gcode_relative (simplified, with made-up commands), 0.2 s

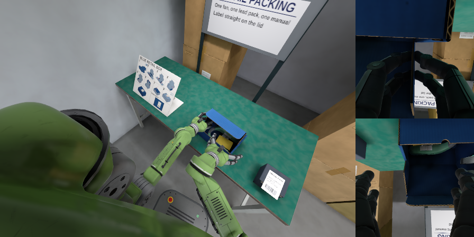R 421 -59 195, 76 -30 -58, 37 93 0, 126, tips 19 -74 147, 18 74 147, -18 74 147, -18 -74 147. L 618 67 126, 91 -33 -25, 34 94 -1, 0, tips 19 3 145, 18 -9 145, -18 -7 146, -18 4 145. Base. Camera 96 32 788, 52 26 -81, 44 -90 0

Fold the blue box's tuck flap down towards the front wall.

T1 G91 G1 X-0.1 Y3.7 Z13.6 A1.5 B3.3 C0.1 S126.1
